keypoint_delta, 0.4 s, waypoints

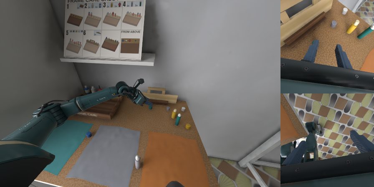R 405 292 17, -1 100 0, 95 1 -31, 110. L 57 372 473, 70 65 30, 38 1 -92, 42. Base. Head 18 33. Camera 473, 0 55 84, 100 0 0

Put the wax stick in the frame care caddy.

R500500500 L620517500491501425538501435
